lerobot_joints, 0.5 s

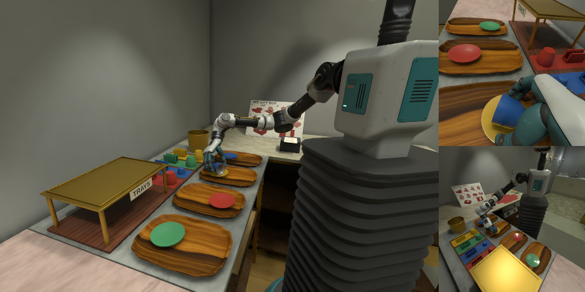R joints 6 49 93 88 -74 -22, 419 -361 40, -24 40 -89, 87 50 -1, 68, tips 15 5 124, 24 88 125, 6 88 125, -10 40 66, -22 39 59. Torso joints 378. Base. Camera 578 501 445, -18 -93 -32, -98 18 2
{"j1.pos": 5.6, "j2.pos": 49.2, "j3.pos": 93.3, "j4.pos": 87.8, "j5.pos": -73.7, "j6.pos": -21.7, "grip.pos": 71, "thumb_x.pos": 14.9, "thumb_y.pos": 5.2, "thumb_z.pos": 124.4, "index_x.pos": 24.2, "index_y.pos": 88.1, "index_z.pos": 125.5, "middle_x.pos": 6.3, "middle_y.pos": 88.3, "middle_z.pos": 125.3, "ring_x.pos": -9.7, "ring_y.pos": 40.3, "ring_z.pos": 65.7, "little_x.pos": -21.7, "little_y.pos": 39.2, "little_z.pos": 59.4, "t1.pos": 378.2, "forward.pos": 0.0, "left.pos": 0.0, "turn_left.pos": 0.0}

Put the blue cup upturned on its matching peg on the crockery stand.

{"j1.pos": 18.7, "j2.pos": 43.4, "j3.pos": 68.5, "j4.pos": 99.5, "j5.pos": -90.5, "j6.pos": -26.6, "grip.pos": 71, "thumb_x.pos": 15.0, "thumb_y.pos": 5.4, "thumb_z.pos": 124.4, "index_x.pos": 24.2, "index_y.pos": 88.2, "index_z.pos": 125.5, "middle_x.pos": 6.3, "middle_y.pos": 88.2, "middle_z.pos": 125.3, "ring_x.pos": -9.7, "ring_y.pos": 40.4, "ring_z.pos": 65.7, "little_x.pos": -21.5, "little_y.pos": 39.1, "little_z.pos": 59.4, "t1.pos": 378.2, "forward.pos": 0.1, "left.pos": 0.0, "turn_left.pos": 0.0}
